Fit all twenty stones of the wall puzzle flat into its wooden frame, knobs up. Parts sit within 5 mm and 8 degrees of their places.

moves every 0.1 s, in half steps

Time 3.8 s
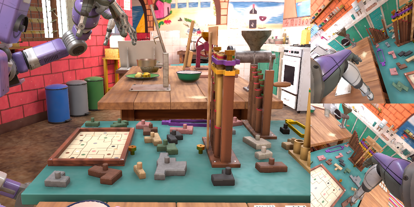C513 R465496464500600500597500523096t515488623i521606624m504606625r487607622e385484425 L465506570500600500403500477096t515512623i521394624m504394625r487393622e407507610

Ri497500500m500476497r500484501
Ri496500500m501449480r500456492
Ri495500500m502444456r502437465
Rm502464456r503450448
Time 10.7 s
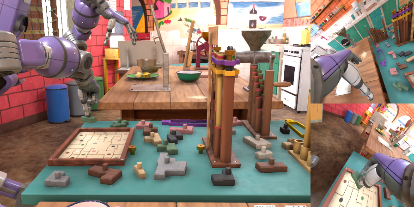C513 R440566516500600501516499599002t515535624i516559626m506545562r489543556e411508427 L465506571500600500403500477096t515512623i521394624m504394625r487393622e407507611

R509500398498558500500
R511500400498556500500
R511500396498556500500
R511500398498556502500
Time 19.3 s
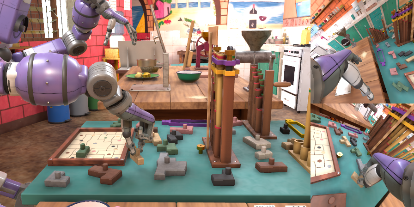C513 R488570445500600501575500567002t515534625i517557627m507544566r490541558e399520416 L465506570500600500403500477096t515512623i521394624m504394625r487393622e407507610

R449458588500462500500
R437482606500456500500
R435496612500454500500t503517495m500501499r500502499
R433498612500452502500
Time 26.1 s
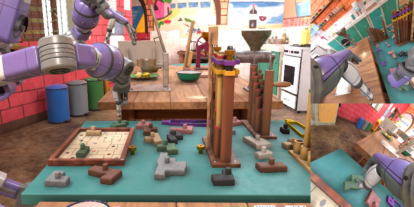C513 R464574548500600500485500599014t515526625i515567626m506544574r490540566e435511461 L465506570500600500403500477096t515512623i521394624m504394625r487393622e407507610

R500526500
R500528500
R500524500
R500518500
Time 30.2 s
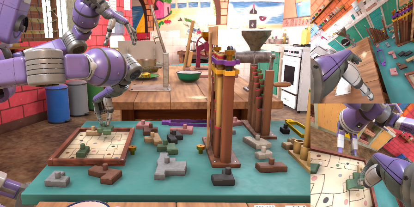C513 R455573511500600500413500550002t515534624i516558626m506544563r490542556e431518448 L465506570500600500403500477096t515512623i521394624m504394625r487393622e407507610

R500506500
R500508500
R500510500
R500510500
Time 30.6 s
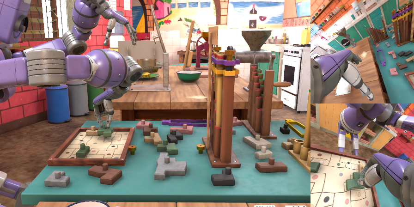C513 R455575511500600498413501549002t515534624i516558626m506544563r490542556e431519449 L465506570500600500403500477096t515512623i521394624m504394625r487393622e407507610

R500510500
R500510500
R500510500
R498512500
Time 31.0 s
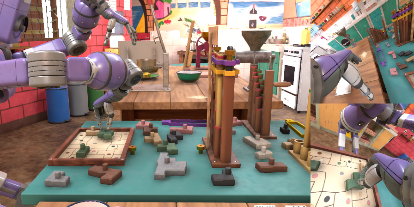C513 R455578511500600498413501549002t515534624i516558626m506544563r490542556e432520449 L465506570500600500403500477096t515512623i521394624m504394625r487393622e407507610

R498510500
R500506500
hold
R500500500
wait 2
R500500500t501507498i501493498
Rt501500500i500499500
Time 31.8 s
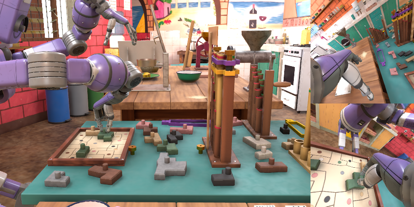C513 R455579511500600499413501549003t515533624i516558626m506544563r490542556e432520449 L465506570500600500403500477096t515512623i521394624m504394625r487393622e407507610

Rt500499500i500501500
Rt500498500i500502500
Rt500498500i500502500
Rt500498500i500503500
Rt500497500i499503500
Rt500499500i499504500m500498503r500499504
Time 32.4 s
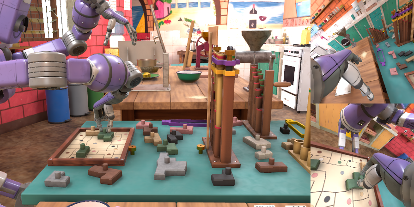C513 R455579511500600498413501549007t515530624i516561626m506544563r490542556e432520449 L465506570500600500403500477096t515512623i521394624m504394625r487393622e407507610

Rm500499507r500498506
Rt500501500m500501506r500498507
Ri500500499m500500504r500499505
Rm500500502r500500504
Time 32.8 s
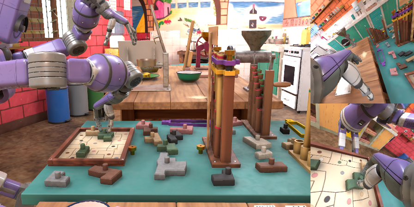C513 R455579511500600498413501549010t515529624i515565626m506543569r490540563e432520449 L465506570500600500403500477096t515512623i521394624m504394625r487393622e407507610

Rm500500502
Rm500500502
Rm500500502
R500490498m500500502
R500470496500502500500m500500502
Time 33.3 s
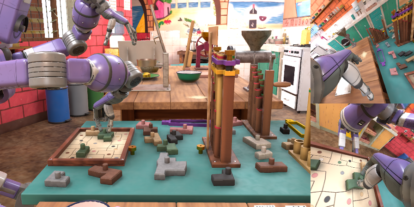C513 R455579511500600498413501549009t515530624i515564625m506543572r490541566e432520449 L465506570500600500403500477096t515512623i521394624m504394625r487393622e407507610

R504456474500510500500t500497500i500503500
R510458440500522500500m500501502
R515472408500532500500t500497500
R515488392500538500500
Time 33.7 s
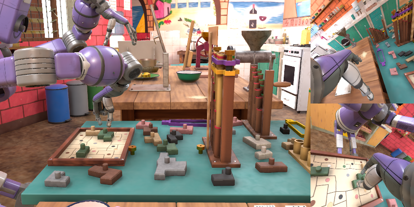C513 R457570500500600499421501561013t515527625i515567625m507544574r490541566e426517440 L465506570500600500403500477096t515512623i521394624m504394625r487393622e407507610

R517496388500540500500
R519500384500542500500
R519500386500542500500
R517500384500542500500
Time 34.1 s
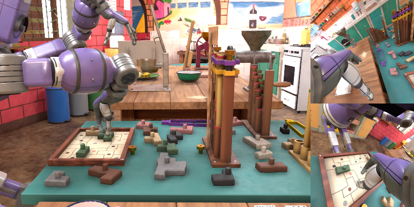C513 R461570478500600499440501580014t515526625i515567625m507544574r490541566e414520426 L465506570500600500403500477096t515512623i521394624m504394625r487393622e407507611

R517500386500540500500
R517500388500540500500
R517502390500540500500
R515506404500534500500
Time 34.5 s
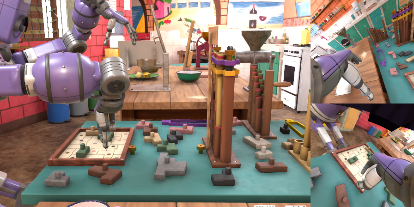C513 R465570452500600500470500595014t515526625i515567625m507544574r490541566e405522419 L465506570500600500403500477096t515512623i521394624m504394625r487393622e407507611

R512510422500528500500
R508518450498518500500
R506518472498510500500
hold
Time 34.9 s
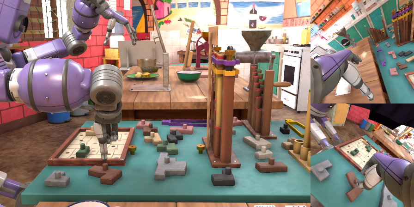C513 R467573439499600500485500599014t515526625i515567625m507544574r490541566e403524417 L465506570500600500403500477096t515512623i521394624m504394625r487393622e407507610

R500502498
hold
R500500500
R502504500
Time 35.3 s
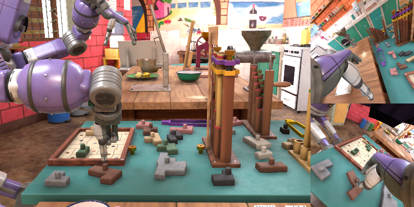C513 R467573439500600500485500599014t515526625i515567625m507544574r490541566e403524417 L465506570500600500403500477096t515512623i521394624m504394625r487393622e407507610

R500514500
R498524500
R498528500
R500526500
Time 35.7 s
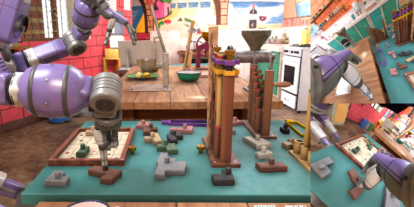C513 R467578439500600500485500599014t515526625i515567625m507544574r490541566e403525417 L465506570500600500403500477096t515512623i521394624m504394625r487393622e407507610

R500520500
R500514500
hold
hold
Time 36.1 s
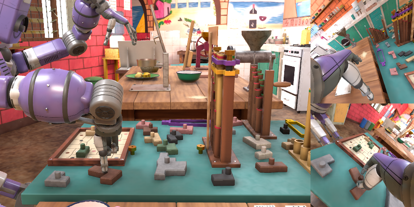C513 R467581439500600500485500599014t515526625i515567625m507544574r490541566e403525417 L465506570500600500403500477096t515512623i521394624m504394625r487393622e407507610

Rt500504500i500498500
Rt500506500i500496500
Rt500506500
Rt500505500i500496500
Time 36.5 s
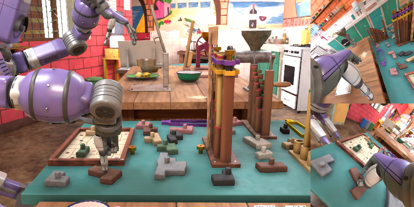C513 R467581439500600500485500599007t515532625i515564625m507544574r490541566e403525417 L465506570500600500403500477096t515512623i521394624m504394625r487393622e407507610

Rt500505500i500496500
Rt500505500i500496500
Rt500500499i500496500
Rt500503499i500498499
Rt501508497i501493497m500500498r500500498
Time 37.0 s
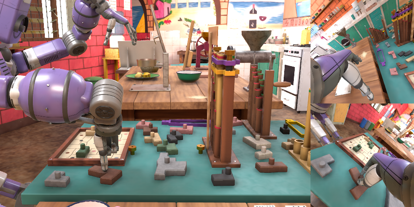C513 R467581439500600500485500599003t515534624i515560625m507544574r490541566e403525417 L465506570500600500403500477096t515512623i521394624m504394625r487393622e407507610

Rt501514496i502489496m500500497r500500497
Rt501514496
Rm500500497r500500497
Rt501512496i502489496m500500497r500500497
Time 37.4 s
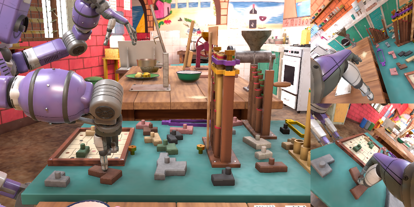C513 R467581439500600500485500599001t515536624i516560625m507544571r490541562e403525417 L465506570500600500403500477096t515512623i521394624m504394625r487393622e407507610

Rm500500497
Rm500500497r500500497
R500496500
R500474500m500500497r500501497
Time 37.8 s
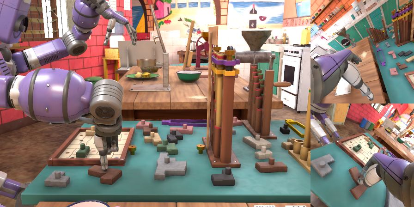C513 R467580439499600500485500599001t515536624i516560625m507544568r490541559e403525417 L465506570500600500403500477096t515512623i521394624m504394625r487393622e407507610

R500450504e496496498 Le500500502
R490432524500486500500m500500497r500501498
R478428548500470500500
R470448574500454500500m500500497r500501499
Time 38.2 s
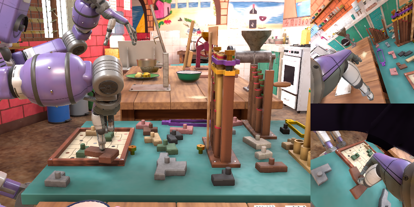C513 R464567446500600500471500596001t515536624i516560625m507544565r490542557e403523417 L465506570500600500403500477096t515512623i521394624m504394625r487393622e407507611

R461476588500444500500
R457492594500440500500
R457494598500438500500
R457496598500440502500
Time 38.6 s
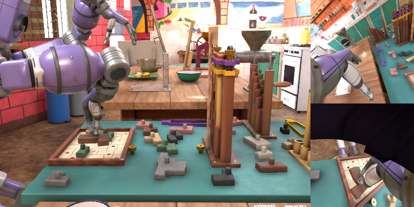C513 R455565465501600499433501574001t515536624i516560625m507544563r490543556e407520421 L465506570500600500403500477096t515512623i521394624m504394625r487393622e407507611

R457496596502438502500
R457496594502440502500e546490538
R457494598502438500500
R457496598500438500500
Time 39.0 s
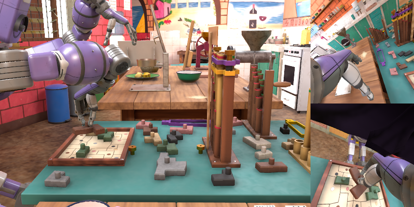C513 R446564486500600500407500537001t515536624i516560625m507544563r490543556e417518429 L465506570500600500403500477096t515512623i521394624m504394625r487393622e407507610

R457494594500442500500
R461494586500448502500
R466496578502452502500
R474498558502462500500
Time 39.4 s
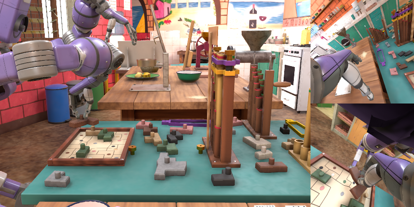C513 R438564503500600500400500500001t515536624i516560625m507544563r490543556e427513443 L465506571500600500403500477096t515512623i521394624m504394625r487393622e407507610

R482496538500474500500t502512496m500501500
R490496520500486500500
hold
hold
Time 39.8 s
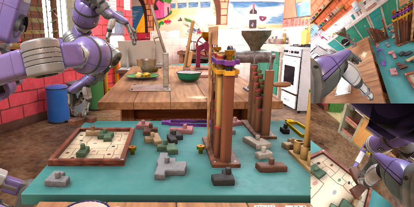C513 R436563507500600500400500491002t516536624i516560625m507545563r490543556e430512448 L465506570500600500403500477096t515512623i521394624m504394625r487393622e407507611

hold
hold
B499499501
B498495510
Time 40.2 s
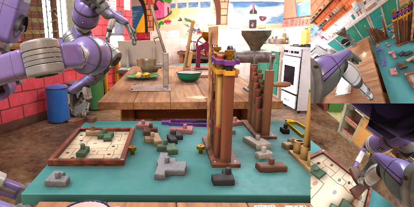C513 R436563507500600500400500491002t516536624i516560625m507545563r490543556e430512448 L464506571500600500403500476096t515512623i521394624m504394625r487393622e407507610

B496487527
B494479545
B493473558
B493471563
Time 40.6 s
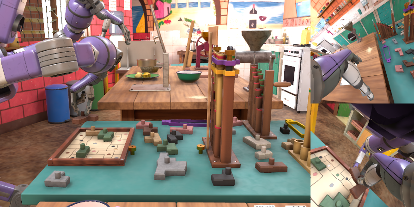C513 R437563512500600500402500480002t516536624i516560625m507545563r490543556e438512452 L458506578500600500406500465096t515512623i521394624m504394625r487393622e396507611

B493473558
B494478547
B496486530
hold
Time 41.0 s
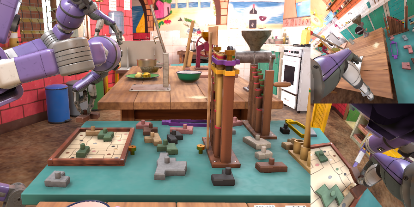C513 R438563517500600500406500466002t516536624i516560625m507545563r490543556e447512459 L449506586500600500412500452096t515512623i521394624m504394625r487393622e383507610

hold
hold
hold
hold
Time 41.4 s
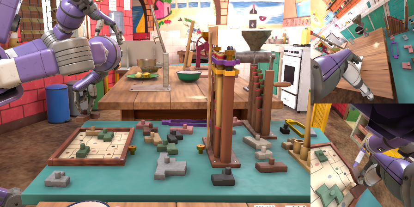C513 R438563517500600500406500466002t516536624i516560625m507545563r490543556e447512459 L449506586500600500412500453096t515512623i521394624m504394625r487393622e383507611

hold
hold
R492504502500492500500
R484512504500482500500
R476524506500476500500
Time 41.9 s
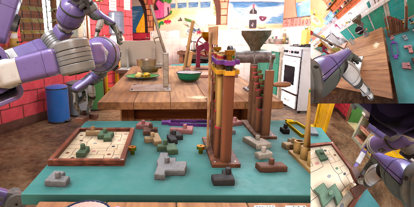C513 R436565518500600500408500460002t516536624i516560625m507545563r490543556e447512460 L449506586500600500412500453096t515512623i521394624m504394625r487393622e383507610

R476534506500476500500
R484536504500484500500
R494530502
R498518500
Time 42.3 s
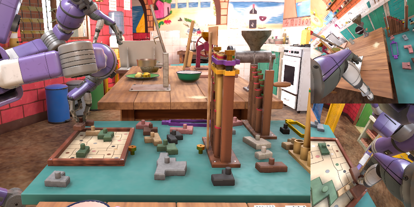C513 R433572519500600500413500450002t516536624i516560625m507545563r490543556e448515463 L449506586500600500412500453096t515512623i521394624m504394625r487393622e383507610

hold
hold
hold
R500498502496496498500
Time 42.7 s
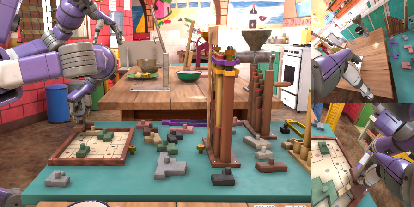C513 R433573518500600500413500450002t516536624i516560625m507545563r490543556e448515463 L449506586500600500412500453096t515512623i521394624m504394625r487393622e383507610

R498502506490492494500
R498506506490490492500
R498508504
R500510500
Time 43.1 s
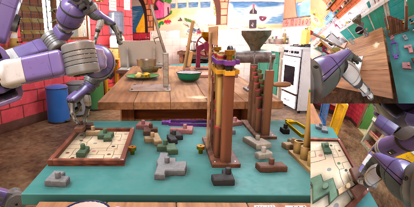C513 R432574519504600495416501445002t516536624i516560625m507545563r490543556e449514468 L449506587500600500412500453096t515512623i521394624m504394625r487393622e383507610

R500512500
R500510500
R500508500
R500510500
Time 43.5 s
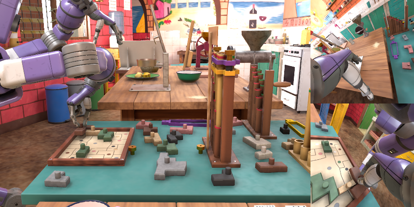C513 R432577519504600495416501445002t516536624i516560625m507545563r490543556e449515468 L449506586500600500412500453096t515512623i521394624m504394625r487393622e383507610

R500510500
R500510500
R498508500
hold
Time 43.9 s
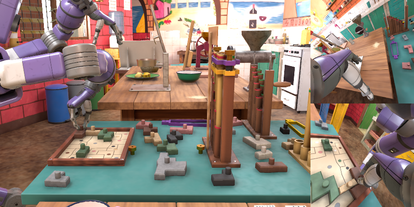C513 R433579519504600495416501445002t516536624i516560625m507545563r490543556e449516468 L449506586500600500412500453096t515512623i521394624m504394625r487393622e383507610

R500500500
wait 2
R500500500t501506498i501494498
Rt501500500i500499500
Rt500499500i500501500
Rt500498500i500502500
Ri500502500
Rt500499500
hold
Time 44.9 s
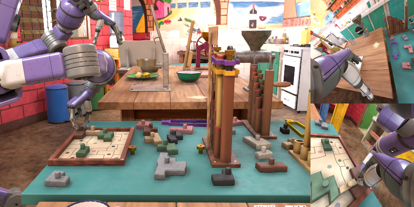C513 R432579519504600495416501445006t516534624i516563625m507545563r490543556e449516468 L449506586500600500412500453096t515512623i521394624m504394625r487393622e383507610

Rt499497500m500499505r500499504
Ri499500500m500498507r500499505
Rt499497500m500498507r500499505
Ri499500500m499500504r500499505
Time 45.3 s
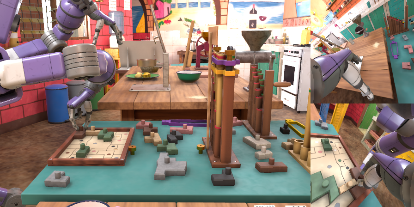C513 R432579519504600495416501445007t516531624i515563625m507543569r490541561e449516468 L449506586500600500412500453096t515512623i521394624m504394625r487393622e383507610

Rm499501504r500499505
hold
R502488498500502500500m500500502
R504464496500504500500m500500502
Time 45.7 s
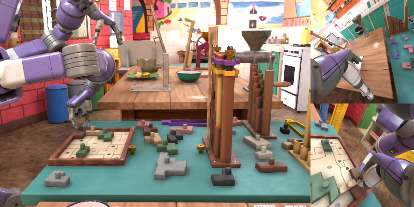C513 R433578519504600495416501446008t515530624i515563625m506544572r490540566e449516468 L449506586500600500412500453096t515512623i521394624m504394625r487393622e383507610

R518454482500518500500t500496500i500504500
R542460462500538500500
R560476444502554500500e482510418
R568490436502560502500
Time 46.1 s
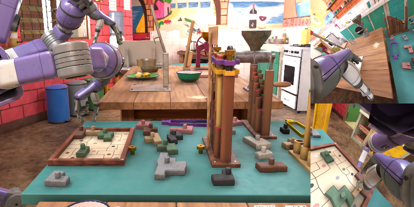C513 R440570512503600495405501468014t515527624i515567625m506544574r490540566e447514457 L449506586500600500412500453096t515512623i521394624m504394625r487393622e383507610

R570498432502562502500
R570500432500564500500
R568500434500564498500
R568500434502564498500
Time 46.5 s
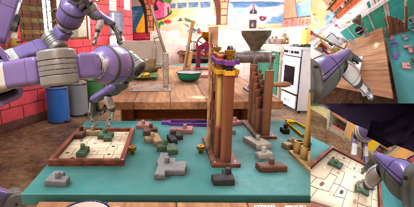C513 R457570497499600495402500520014t515526624i515567625m506544574r490540566e441517441 L449506586500600500412500453096t515512623i521394624m504394625r487393622e383507611

R570500434502564498500
R568500434500562500500
R570500434500562498500
R570500432502564498500
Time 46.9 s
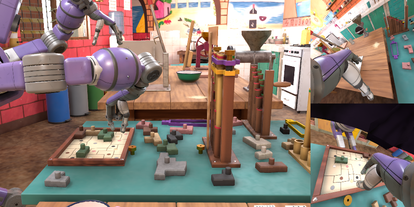C513 R472570483498600497422500562014t515526624i515567625m506544574r490540566e436520432 L449506586500600500412500453096t515512623i521394624m504394625r487393622e383507610

R570500432502564498500
R570500434500564498500
R570500434500564498500
R570500434500564496500
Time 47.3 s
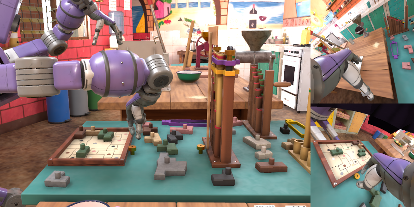C513 R487570469497600500459499591014t515526624i515567625m506544574r490540566e433521428 L449506586500600500412500453096t515512623i521394624m504394625r487393622e383507610

R570500434500564496500
R568500434500564496500
R566502438498562498500
R562504442498556498500
